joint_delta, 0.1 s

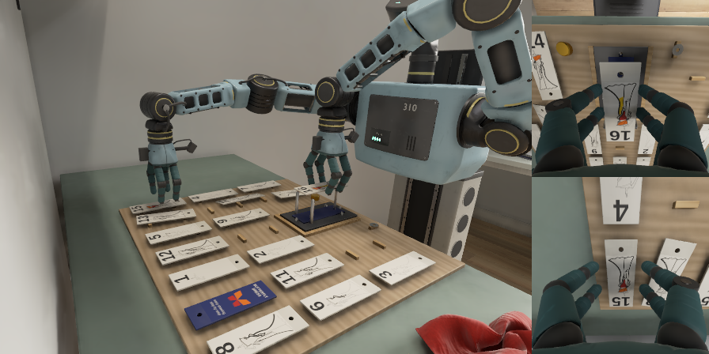R joints 99 22 -118 35 -65 83 99, 638 -286 51, 0 0 -100, -2 100 0, 55, tips 19 -36 131, 19 36 131, -19 36 131, -19 -35 131. L joints 146 -1 -122 114 -36 52 168, 309 -37 99, 0 0 -100, -1 100 0, 44, tips 19 30 131, 19 -30 131, -19 -30 131, -19 30 131. Torso joints 581. Base. Camera 837 515 357, -51 -80 -31, -85 53 3

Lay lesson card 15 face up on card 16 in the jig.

R476495500493498479498501t500500500i500500500m500500500r500500500 L494492493503494486503485t500496499i500508499m500508499r500493499 B500500500
